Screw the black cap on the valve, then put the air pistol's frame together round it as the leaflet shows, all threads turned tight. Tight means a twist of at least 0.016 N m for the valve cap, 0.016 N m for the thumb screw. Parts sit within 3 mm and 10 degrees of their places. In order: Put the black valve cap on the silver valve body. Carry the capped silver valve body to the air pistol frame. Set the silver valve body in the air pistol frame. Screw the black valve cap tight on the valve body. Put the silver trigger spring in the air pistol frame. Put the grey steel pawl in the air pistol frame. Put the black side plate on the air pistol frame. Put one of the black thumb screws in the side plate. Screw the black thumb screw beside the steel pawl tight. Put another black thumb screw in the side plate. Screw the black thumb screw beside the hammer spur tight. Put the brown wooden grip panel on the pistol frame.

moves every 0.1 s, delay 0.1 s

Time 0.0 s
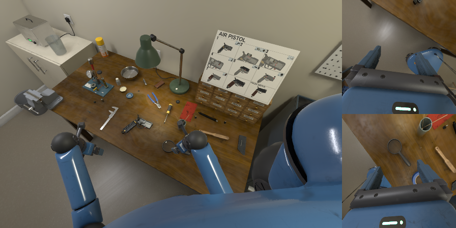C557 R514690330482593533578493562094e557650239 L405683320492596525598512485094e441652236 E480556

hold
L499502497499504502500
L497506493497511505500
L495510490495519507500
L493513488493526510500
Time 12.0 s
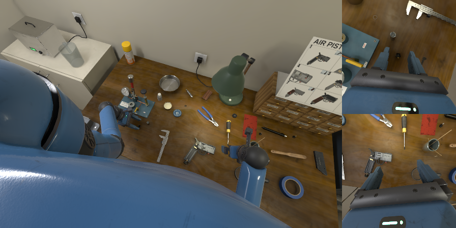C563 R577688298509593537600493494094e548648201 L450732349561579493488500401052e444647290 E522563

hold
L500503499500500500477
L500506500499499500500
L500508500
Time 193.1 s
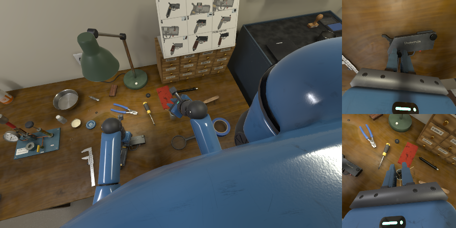C563 R501668351460571557561474575019e551647245 L441708312500600500599500485015e446650232 E471563

L500502500
hold
hold
L500500500
L500497499
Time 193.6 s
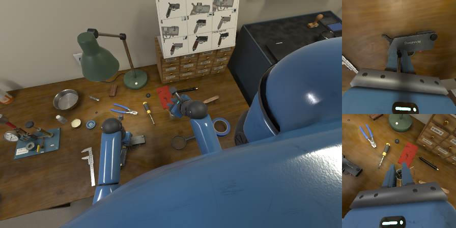C563 R501668351459571557561474575019e551647245 L441708312500600500599500485015e446650232 E471563

L500495499
L500495500
L500496500
L500495500
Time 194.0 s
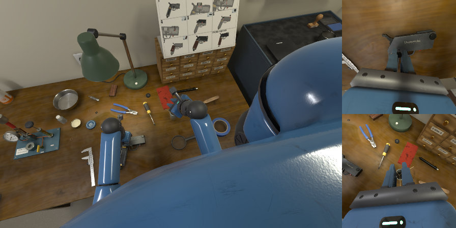C563 R501668351460571557561475575019e551647245 L441706312500600500599500485015e446650232 E471563

L500489500
L500481500
L500471500
L500469500
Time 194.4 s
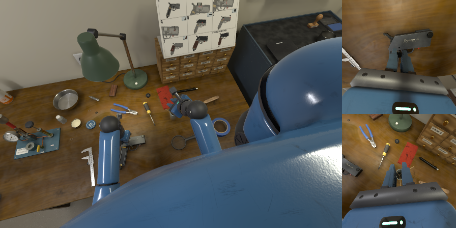C563 R501668351460571557561474575019e551647245 L441701312500600500599500485015e446650232 E471563

L501489500
L501513501
L500520501
L500515500
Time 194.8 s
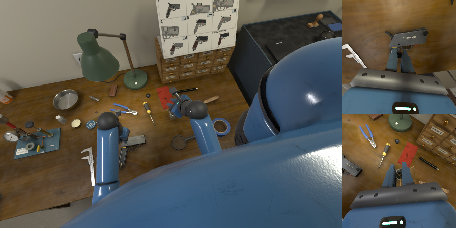C563 R501668351459571557561474575019e551647245 L441697312500600500599500485015e446650233 E471563

L500508500
L500503500
hold
hold
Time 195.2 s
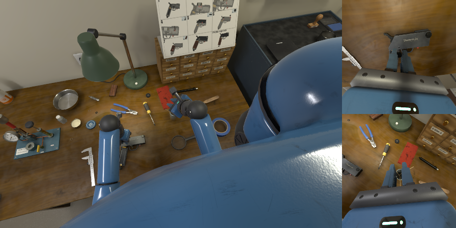C563 R501668351460571557561474575019e551647245 L441701312500600500599500485015e446650232 E471563

L500504499
L500509499
L500511500
L500511500
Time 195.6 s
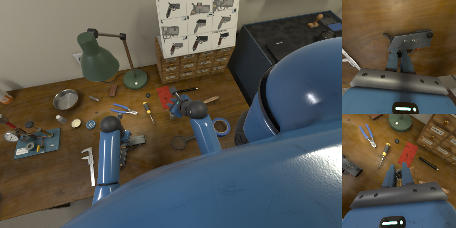C563 R501668351460571557561474575019e551647245 L441704312500600500599500485015e446650232 E471563

L500508500
L500506500
L500504500
L500503499
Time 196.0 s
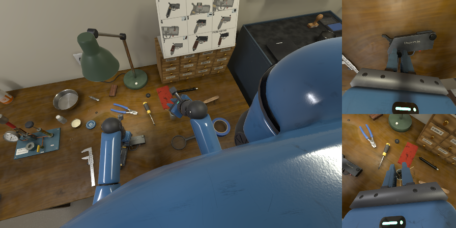C563 R501668351460571557561474575019e551647245 L441707312500600500599500485015e446650232 E471563

L500502499
L500502500
hold
hold
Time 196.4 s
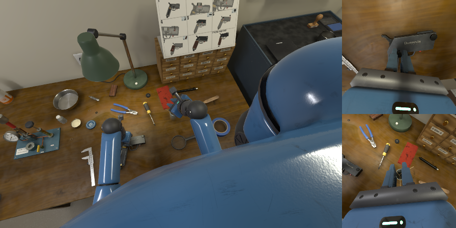C563 R501668351459571557561474575019e551647245 L441708312500600500599500485015e446650232 E471563

hold
L500500500
L500497500
L500495500
L500495500
L500496500
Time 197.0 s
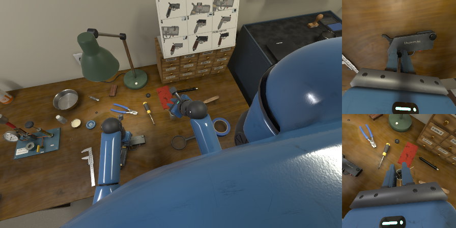C563 R501668351460571557561475575019e551647245 L441706312500600500599500485015e446650232 E471563

L500495500
L500488500
L500480500
L500472500
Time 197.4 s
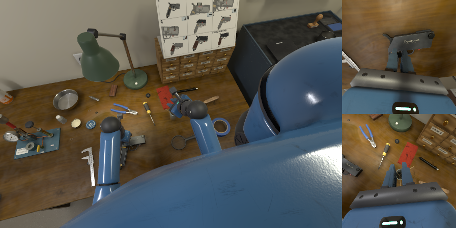C563 R501668351460571557561474575019e551647245 L441702312500600500599500485015e446650232 E471563

L500470500
L500489500
L500512500
L500520500
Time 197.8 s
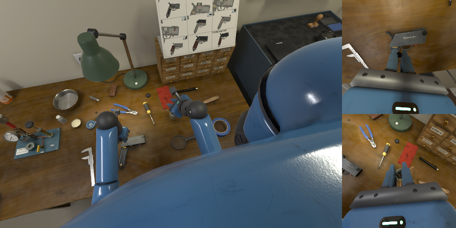C563 R501668351459571557561474575019e551647245 L441694312500600500599500485015e446650233 E471563

L500516500
L500508500
L500502500
hold
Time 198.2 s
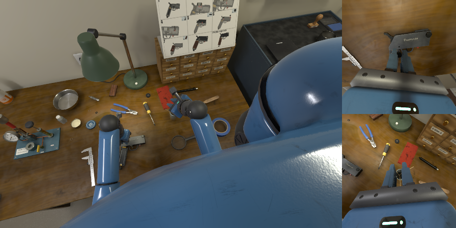C563 R501668351460571557561474575019e551647245 L441701312500600500599500485015e446650232 E471563

hold
L500505500
L500510501
L499511500
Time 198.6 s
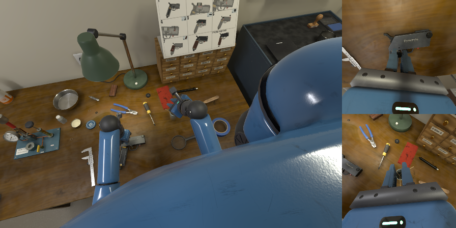C563 R501668351460571557561474575019e551647245 L441703312500600500599500485015e446650232 E471563

L499510500
L500508500
L500505500
L500503500
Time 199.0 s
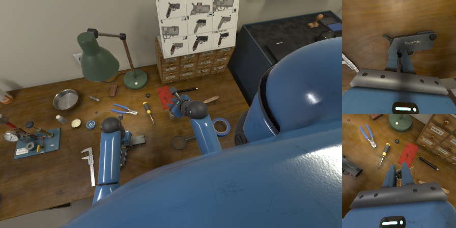C563 R501668351460571557561474575019e551647245 L440707312500600500599500485015e446650232 E471563

L500503500
L500503500
L500503500
hold
